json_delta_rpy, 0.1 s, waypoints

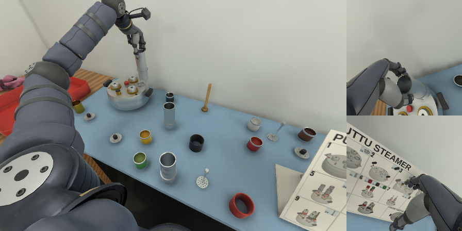R 451 -400 239, 0 0 -100, 100 0 0, 96, tips 15 -12 123, 21 106 124, 4 106 125, -13 107 122, -28 104 102. L 583 569 270, 0 -1 -100, -91 -42 0, 43, tips 16 -17 124, 24 -75 125, 7 -75 125, -10 -42 56, -22 -42 51. Base. Head 35 45. Camera 117 47 535, 58 41 -71, 57 -82 0

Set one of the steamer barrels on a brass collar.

{"right": {"position": {"x": -0.3, "y": -0.5, "z": 0.0}, "thumb": {"thumb_x": -0.1, "thumb_y": 0.0, "thumb_z": 0.0}}, "left": {"position": {"x": -0.5, "y": 75.9, "z": 1.9}, "rotation": {"roll": 0.4, "pitch": -0.5, "yaw": 4.4}, "grip": 0.29, "thumb": {"thumb_x": 1.6, "thumb_y": -21.6, "thumb_z": -4.6}, "index": {"index_x": -1.5, "index_y": 11.7, "index_z": -2.1}, "middle": {"middle_x": -0.2, "middle_y": 10.8, "middle_z": -3.1}, "ring": {"ring_x": 0.4, "ring_y": 1.2, "ring_z": 0.9}, "little": {"little_x": 0.4, "little_y": 0.0, "little_z": -0.1}}, "head": {"pan": -0.2, "tilt": 0.0}}
